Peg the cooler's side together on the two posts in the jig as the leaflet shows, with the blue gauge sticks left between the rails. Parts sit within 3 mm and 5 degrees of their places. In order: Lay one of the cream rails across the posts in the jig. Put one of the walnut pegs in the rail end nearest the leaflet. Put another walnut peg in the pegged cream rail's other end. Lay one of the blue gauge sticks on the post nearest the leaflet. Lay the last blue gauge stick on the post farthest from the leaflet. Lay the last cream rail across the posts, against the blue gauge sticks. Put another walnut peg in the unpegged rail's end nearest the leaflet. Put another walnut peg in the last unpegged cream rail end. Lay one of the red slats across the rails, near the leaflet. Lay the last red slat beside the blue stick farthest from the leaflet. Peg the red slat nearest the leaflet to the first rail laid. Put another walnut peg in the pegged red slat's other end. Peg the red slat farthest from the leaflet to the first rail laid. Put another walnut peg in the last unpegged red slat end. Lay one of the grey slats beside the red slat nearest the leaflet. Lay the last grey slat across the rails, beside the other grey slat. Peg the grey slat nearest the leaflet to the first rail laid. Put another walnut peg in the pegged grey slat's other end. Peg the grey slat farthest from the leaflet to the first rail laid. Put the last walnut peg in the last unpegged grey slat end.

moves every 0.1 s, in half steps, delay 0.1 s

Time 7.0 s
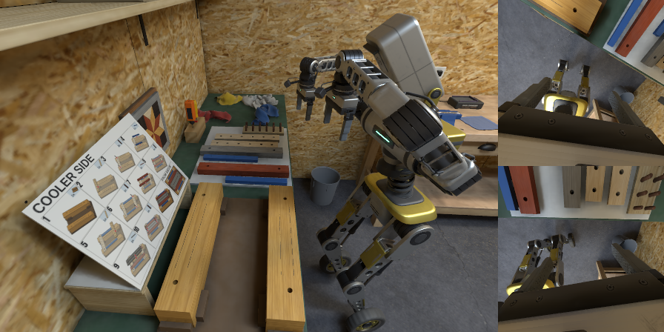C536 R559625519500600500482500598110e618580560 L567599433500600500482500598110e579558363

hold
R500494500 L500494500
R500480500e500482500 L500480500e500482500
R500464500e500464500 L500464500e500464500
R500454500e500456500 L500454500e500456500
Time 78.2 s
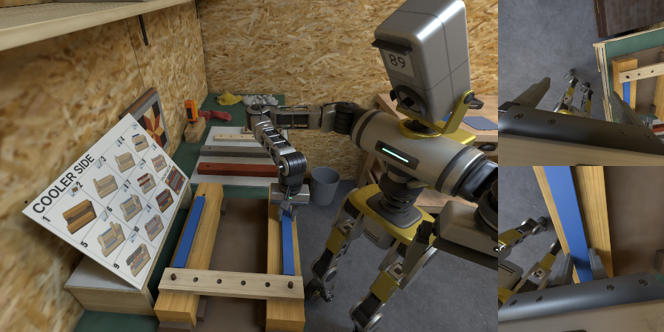C536 R526653384500600500400500508035e505597453 L570587294500600500414500551110e636558281

hold
hold
hold
R500488500
R500466500
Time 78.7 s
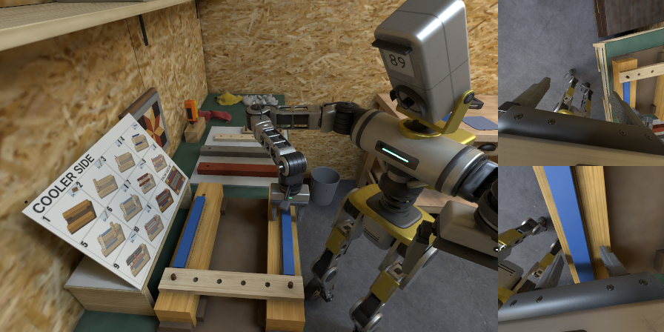C536 R526653385500600500400500508068e505597453 L570587294500600500414500551110e636558281

R491452519500506500500
R481450550498514499500
R470462578497520500500
R466484597497526500500
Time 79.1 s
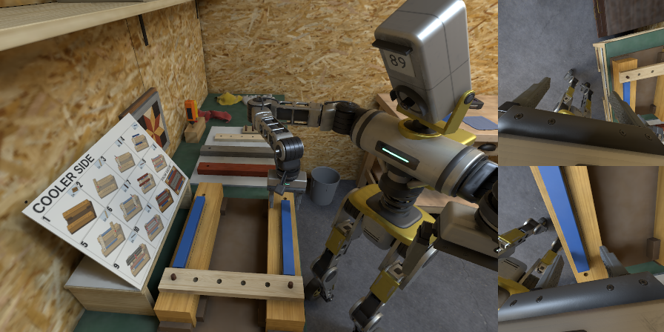C536 R523643391500600499401500515068e506593460 L570587294500600500414500551110e636558281

R465500606497528500500
R466506607497528500500
R469508606499530502500
R471508608499530502500
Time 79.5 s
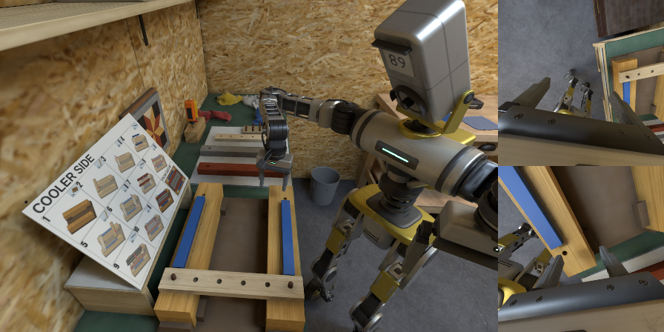C536 R517642411499600496405500532068e517593485 L570587294500600500414500551110e636558281

R474508610499528502500
R474510610499528502500
R475510608499530502500
R477512609499530502500e601498552 Le500500500
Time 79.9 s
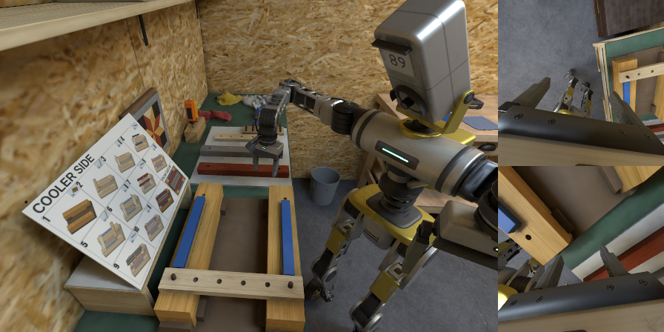C536 R511645438497600495416500554068e538592505 L570587294500600500414500551110e636558281

R478512611498530503500e598502542
R480514609498528503500e589502531
R481514610499528502500
R481514610499530502500
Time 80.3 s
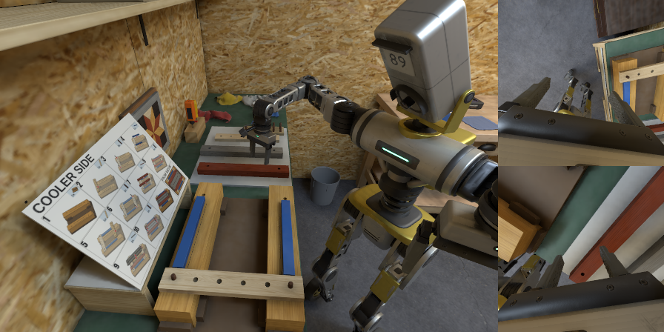C536 R507647459494600494428500569068e559591514 L570587294500600500414500551110e636558281

R481514610499530502500
R483514611498528503500e552502506
R484516610499528504500e542504504
R484516610500530503500e530504502
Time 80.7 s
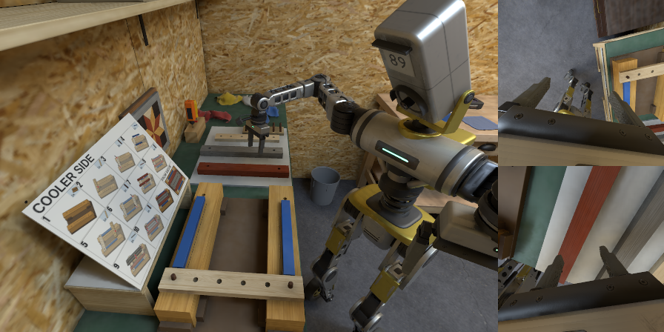C536 R503650483492599494445501583068e573590516 L570587294500600500414500551110e636558281

R484516610500530503500e519506501
R486516611499528504500
R486518611499528504500
R486516611500530503500
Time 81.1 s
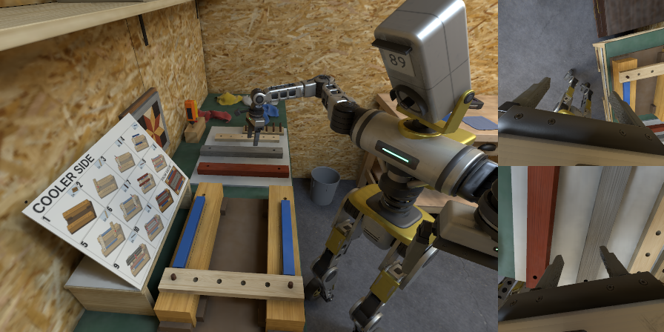C536 R499654510488599495467500594068e578592517 L570587294500600500414500551110e636558281

R486516611500530503500
R486518611500528503500
R487518609500528503500e470516498
R487518609502528504500
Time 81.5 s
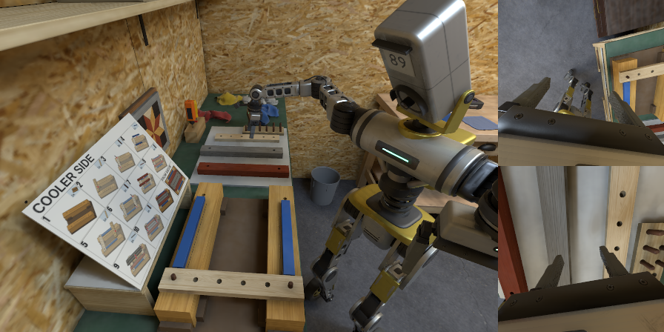C536 R497658534485599498488501599068e575592517 L570587294500600500414500551110e636558281

R487514595502524504500
R488510573500518503500
R493506544500512503500
R496502519502506501500
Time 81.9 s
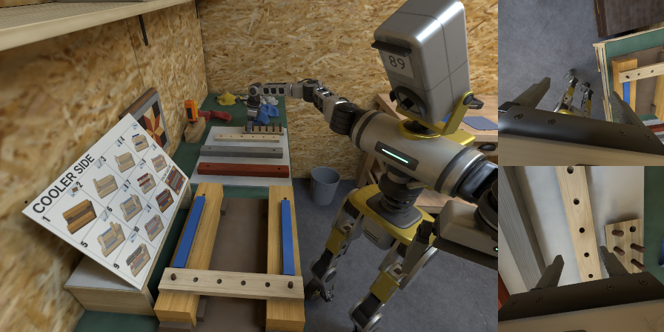C536 R495661552483599500503501600068e566596516 L570587294500600500414500551110e636558281

hold
hold
hold
hold
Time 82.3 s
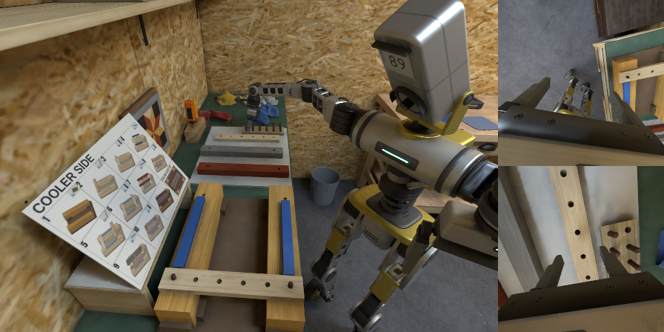C536 R495661554483598501506500600068e564596515 L570587294500600500414500551110e636558281

R493516500
R488532499
R487546498
R490552500
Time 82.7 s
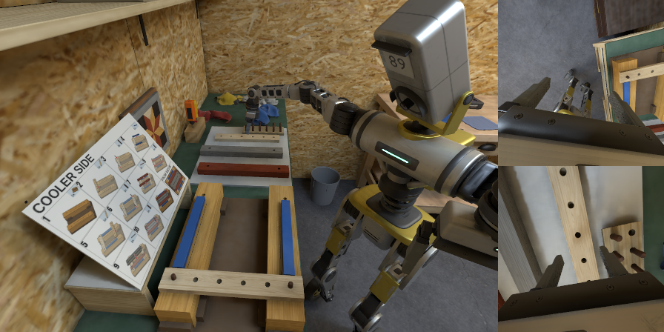C536 R493666554483598501506500600068e562597515 L570587294500600500414500551110e636558281

R493546500
R497534500
R500528500
R500524500
